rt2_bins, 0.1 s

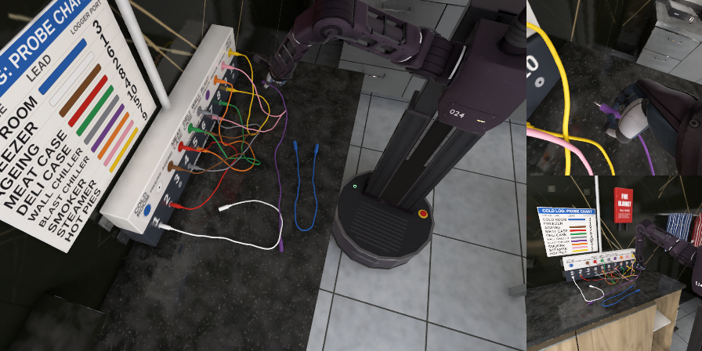R 117 -618 63, 22 -39 -89, -97 -2 -23, 2, tips 17 28 90, 16 47 91, 5 37 53, -9 36 47, -18 35 43. Base. Camera 872 -222 903, -43 -25 -87, -46 89 -3

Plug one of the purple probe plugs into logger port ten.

0 130 115 126 129 128 135 255 128 128 128 128 128 128 128 128 128 128 128 128 128 128 128 128 128 128
